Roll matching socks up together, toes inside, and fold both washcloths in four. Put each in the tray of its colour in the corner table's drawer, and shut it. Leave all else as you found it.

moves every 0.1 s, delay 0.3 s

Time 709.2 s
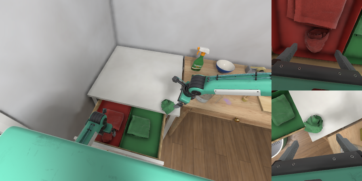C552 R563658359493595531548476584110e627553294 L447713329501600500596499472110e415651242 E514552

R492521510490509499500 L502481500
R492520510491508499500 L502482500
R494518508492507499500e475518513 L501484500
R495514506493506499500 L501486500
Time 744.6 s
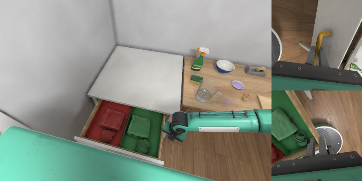C552 R547684309499600500583500444012e627586287 L462726294520567571519426565012e435628186 E514552

L504499517
L505499520
L505499522
L505499523
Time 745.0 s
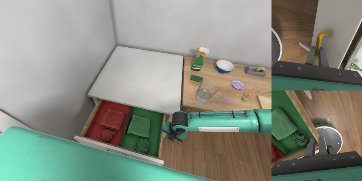C552 R547684310499600500583500444012e627587288 L462726295520568571519426565012e435629188 E514552

L506499525
L506499527
L499500500500500500500
hold
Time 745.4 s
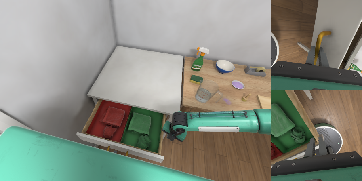C552 R547684310499600500583500444012e627587288 L464726301520568571519426565012e437631191 E514552

hold
hold
hold
hold
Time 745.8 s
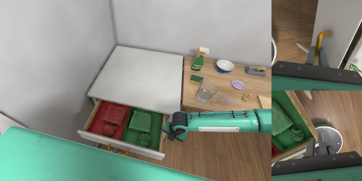C552 R547685309499600499583500444012e626586286 L464726303520567571519426565012e438633191 E514552

hold
hold
hold
L498500493
L498500495
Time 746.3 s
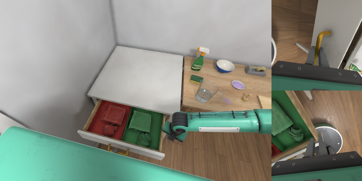C552 R547684309499600499583500444012e626586286 L464726303520567571519426565012e438633191 E514552

L498500496
L499500497
hold
hold
hold
